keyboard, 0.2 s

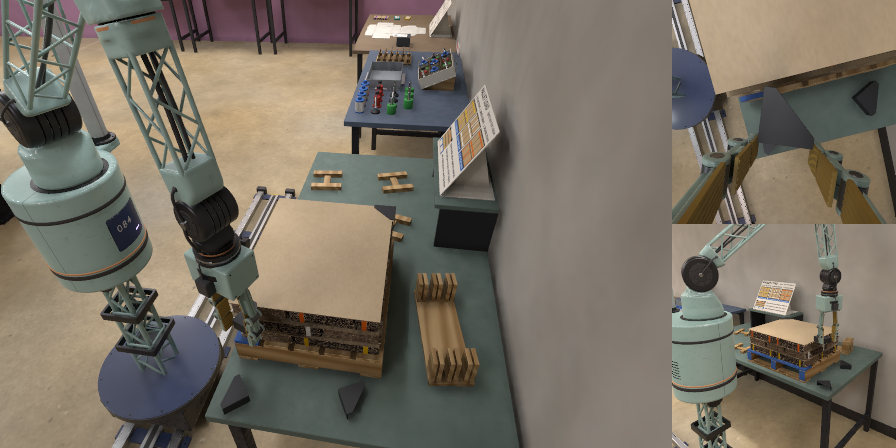R -243 775 583, 1 100 -1, 85 -1 -53, 71. Base. Camera 1055, -2 63 78, 100 3 0

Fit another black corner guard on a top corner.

> a15 r18 w30 q8 x10
